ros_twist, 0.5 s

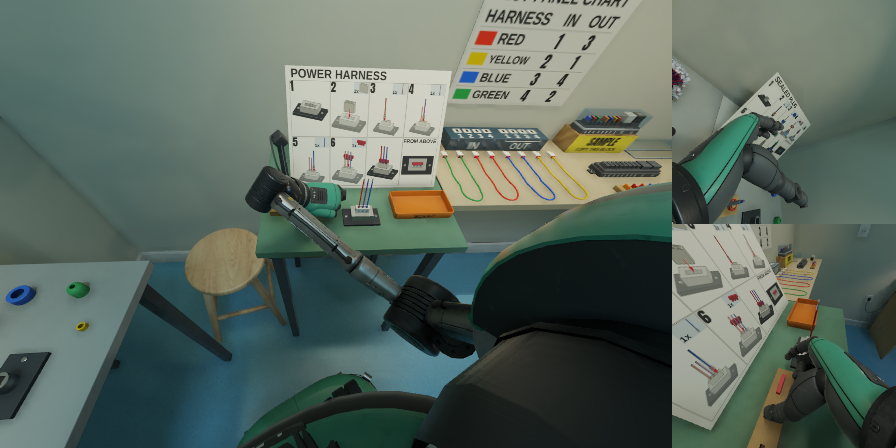R 515 -250 45, 52 -25 -82, -42 -91 1, 54, tips 16 1 124, 15 95 125, 7 44 74, -10 41 66, -22 39 60. L 218 549 264, 90 -42 13, -44 -87 20, 96, tips 15 12 123, 21 -106 124, 4 -106 125, -13 -107 122, -28 -104 102. Base. Head -29 45. Camera 119 -39 500, 53 -34 -78, -48 -87 6

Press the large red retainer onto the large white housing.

right_twist: {linear: {x: 0.005, y: -0.009, z: -0.023}, angular: {x: -0.01, y: 0.02, z: 0.00}}
right_gripper: {position: 0.031}
right_thumb: {thumb_x: 0.001, thumb_y: 0.023, thumb_z: -0.031}
right_index: {index_x: 0.000, index_y: -0.023, index_z: -0.028}
right_middle: {middle_x: 0.000, middle_y: 0.000, middle_z: 0.000}
right_ring: {ring_x: 0.000, ring_y: 0.000, ring_z: 0.000}
right_little: {little_x: 0.000, little_y: 0.000, little_z: 0.000}
left_twist: {linear: {x: 0.000, y: 0.000, z: 0.000}, angular: {x: 0.00, y: 0.00, z: 0.00}}
left_gripper: {position: 0.096}
left_thumb: {thumb_x: 0.000, thumb_y: 0.000, thumb_z: 0.000}
left_index: {index_x: 0.000, index_y: 0.000, index_z: 0.000}
left_middle: {middle_x: 0.000, middle_y: 0.000, middle_z: 0.000}
left_ring: {ring_x: 0.000, ring_y: 0.000, ring_z: 0.000}
left_little: {little_x: 0.000, little_y: 0.000, little_z: 0.000}
cmd_vel: {linear: {x: 0.000, y: 0.000}, angular: {z: 0.000}}
head: {pan: 0.00, tilt: 0.00}
